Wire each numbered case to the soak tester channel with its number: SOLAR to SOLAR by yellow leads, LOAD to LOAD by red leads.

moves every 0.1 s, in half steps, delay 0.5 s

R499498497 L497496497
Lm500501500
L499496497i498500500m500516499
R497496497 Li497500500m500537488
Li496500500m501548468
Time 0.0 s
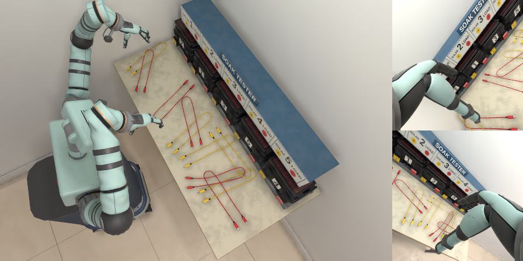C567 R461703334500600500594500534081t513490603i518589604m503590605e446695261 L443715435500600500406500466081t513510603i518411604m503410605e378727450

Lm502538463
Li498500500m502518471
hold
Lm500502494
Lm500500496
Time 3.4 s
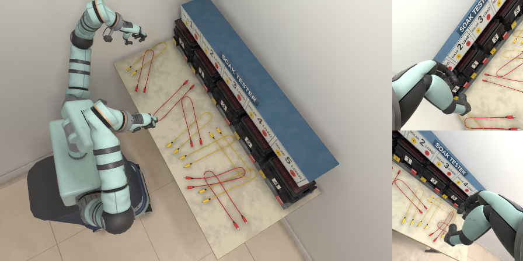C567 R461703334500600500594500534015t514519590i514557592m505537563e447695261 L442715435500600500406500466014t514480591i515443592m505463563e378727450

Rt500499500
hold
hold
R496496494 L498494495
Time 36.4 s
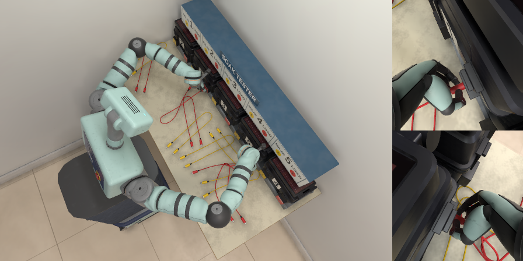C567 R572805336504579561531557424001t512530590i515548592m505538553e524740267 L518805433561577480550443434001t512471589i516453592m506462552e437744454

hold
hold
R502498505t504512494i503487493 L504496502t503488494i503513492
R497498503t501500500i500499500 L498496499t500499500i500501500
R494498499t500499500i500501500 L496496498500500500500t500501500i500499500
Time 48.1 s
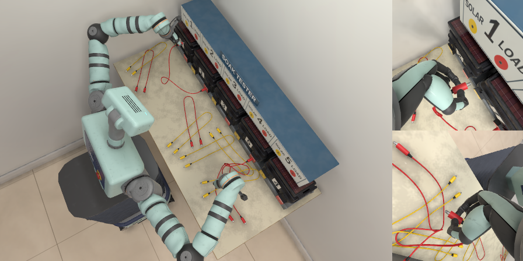C567 R539782307544575550422559480001t516529590i515548591m505537553e498740232 L486759470563573474536443427003t514474590i517454592m506462553e394729459

R549468482489454471500
R548470484488454473500
R548470486486454472500
R548470486483454473500
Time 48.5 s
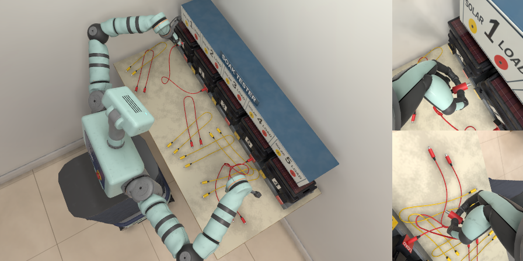C567 R552774303539566565453575452001t516529590i515548591m505537553e499740232 L486759470563573474536443427003t514474590i517454592m506462553e394729459

R547472488481454474500e515488520
R545472491481456474500t502522486
R546472494481458479500
R545476496483468484500
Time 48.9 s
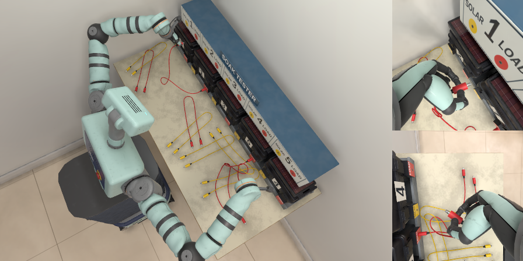C567 R562768299528564571490576435001t516529590i515548591m505537553e501739234 L486759470563573474536443427003t514474590i517454592m506462553e394729459

R546480500491482490500 Lt503489495
R535486504
R514492502499498497500
hold
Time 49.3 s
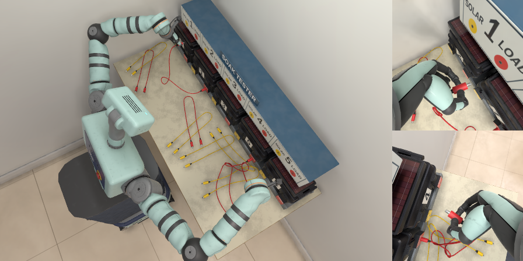C567 R572763297517570570523566429001t516529590i515548591m505537553e503737237 L486759470563573474536443427003t514474590i517454592m506462553e394729459

R496496498
hold
hold
hold
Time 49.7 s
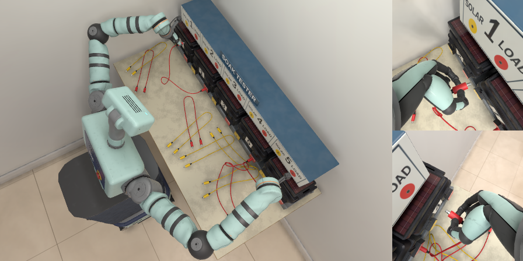C567 R581760297511574567539558429001t515529590i515548591m505537553e508735243 L486759470563573474536443427003t515474590i517454592m506462553e394729459

hold
hold
hold
R522494514495494507500 L519496512499494502500
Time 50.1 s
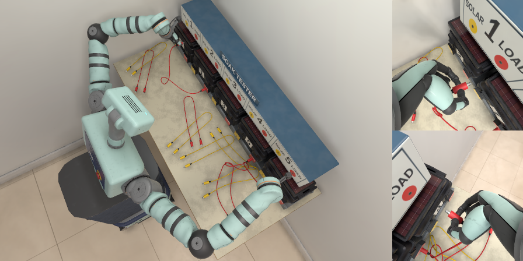C567 R582760297511574566540558429001t515529590i515548591m505537553e508735243 L486759470563573474536443427003t515474590i517454592m506462553e394729459

R545494526493486512500 L542496525498486506500
R555498530492484514500 L551500529498484506500t504488494i502513491
R549496528491486511500 L544498525498486504500t504485493i502515489
R534492521 L531496520499492502500t504483491i503516487
R521492516499498502500 L521494516t502481489i504518486
R509494508500500500500 L510492507t502479488i505519484
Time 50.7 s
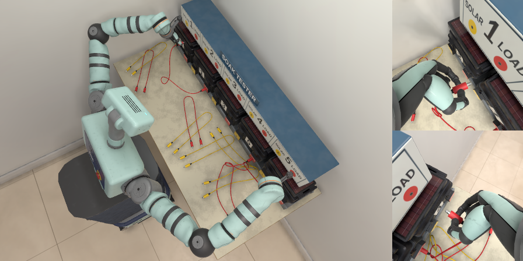C567 R583759298508575565540558429001t515529590i515548591m505537553e510734246 L487759471563573475538443427003t515474590i517454592m506462553e396729459

L502496501i505519485
Rt503521487i506478481 Lt501484492i504516488m500500499
Lt501488495i503512492
L498496499500498500500t500490496i502511493
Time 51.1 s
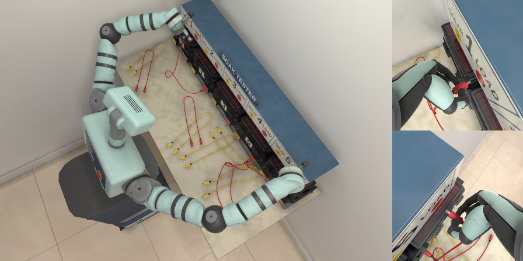C567 R594759304496579561542557430001t515529590i515548591m505537553e519732263 L498760478562575479547443433003t517474590i516455592m506462553e408727457

hold
L496498498
R497496497 L496498498
hold
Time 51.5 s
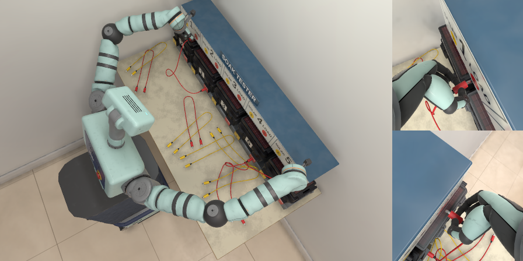C567 R596759305495579561542557430001t515529590i515548591m505537553e521732267 L500759479563575480547443432002t518473590i516454592m506462552e410727457

hold
hold
hold
hold
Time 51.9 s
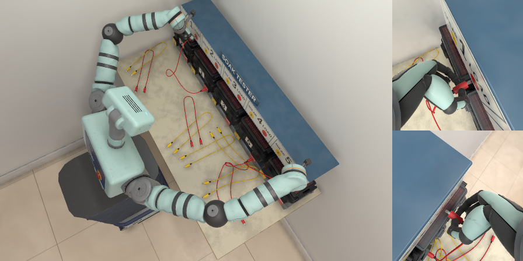C567 R596759305495579561542557430001t515529590i515547591m505537553e520732267 L500759479563575480547443433003t517474590i517454592m506462552e411727457

hold
R499498502 L499496497
R503498503 L500496496i501512492m500500501
R503498503 L502498496
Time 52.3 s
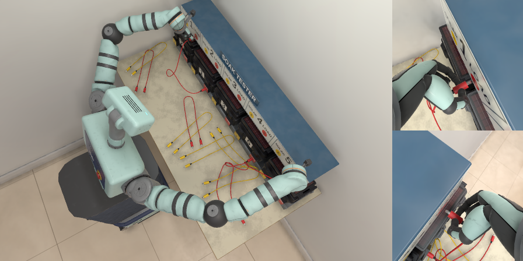C567 R596759305495579561542557430001t515529590i515547591m505537553e521732267 L500759479563575480547443433003t517474590i517454592m506462552e411727457

R503496503 L504498500
R503496503 L504496502
R503496503 L503496503
L505498504
L506498502
hold
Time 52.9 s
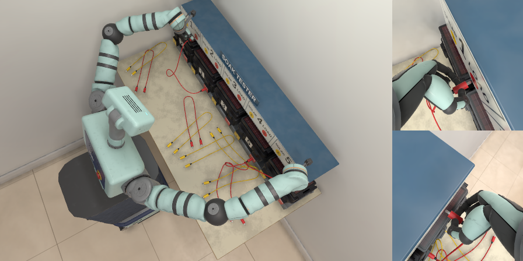C567 R597759306495579561542557430001t515529590i515547591m505537553e521732269 L500759478563575480547443433003t517474590i517454592m506462552e412727457

L502498501t501487494i502514490
Lt502485493i503516488
L500498500t503482491i504518486
Lt503479488i505520483
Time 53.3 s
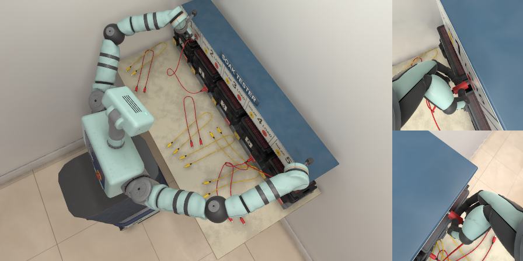C567 R598759306496579561542557430001t515529590i515547591m505537553e522732270 L501759479563575480547443433003t516474590i517454592m506462553e413727457

L501498503t504477486i506521481
L502496505t503477486
L505496504
L508496506
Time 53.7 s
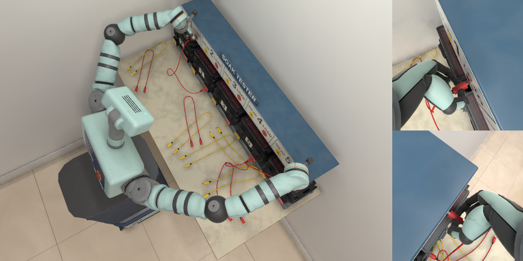C567 R598759306496579561542557430001t515529590i515547591m505537553e522732271 L502759479563575480547443433003t516473590i516454592m506462553e413727457

L508496506
L508498506
L508496506
L506496507
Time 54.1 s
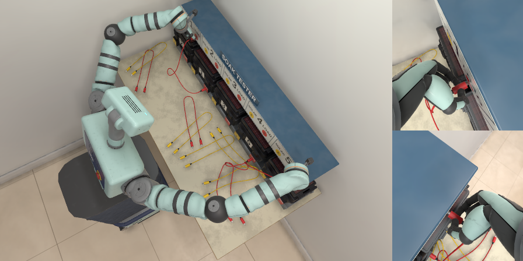C567 R598759306496579561542557430001t515529590i515547591m505537553e522732271 L502759479563575480547443433002t516473590i516455591m506462553e414727456

L507494505t504478486i506522482
L508494501
L512496498
L512500498
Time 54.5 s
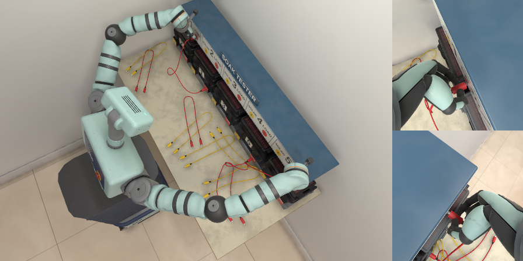C567 R598759306496579561542557430001t515529590i515547591m505537553e522732271 L503759480563575480547443433002t514473590i516454592m506462553e415727456

L511502500
L508502501
L505500504
L504498506
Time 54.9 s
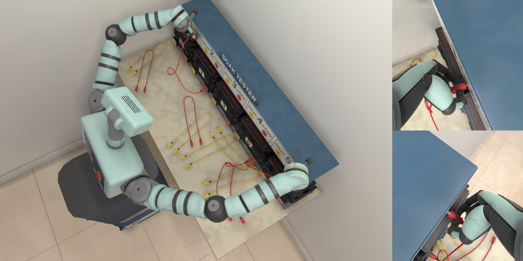C567 R598759306496579561542557430001t515529590i515547591m505537553e522732271 L503758480563575480548443433002t513472590i515454592m506462553e415727456

L506498502
L506496501
hold
hold
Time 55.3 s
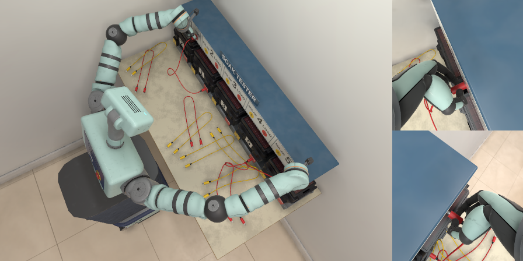C567 R598759306496579561542557430001t515529590i515547591m505537553e522732271 L504759480563575481547443433002t514472589i515454592m506462553e416727456

hold
Rt503521488i506479480
R502500501500504500500
R504500502500514500500
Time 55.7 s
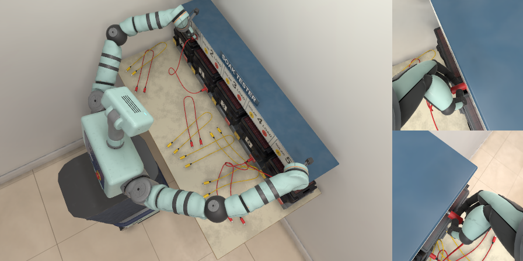C567 R598759306496579561542557430001t515529590i515547591m505537553e522732271 L504759481563575480547443433002t513472590i515454592m506462553e416727456

R507498505500518500500
R508498508499512502500
R508498508
R509498508500502500500
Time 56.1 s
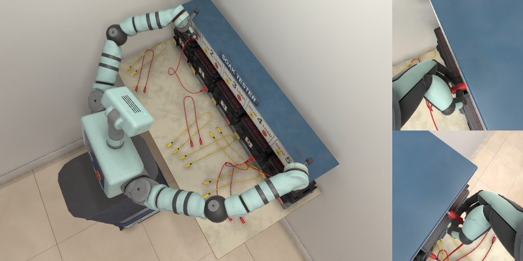C567 R598759306496579561542557430001t515529590i515547591m505537553e522732271 L504759481563575480547443433002t513472590i515454592m506462553e416727456

R510498507
R507496503
hold
R502494505t505522485i505479483
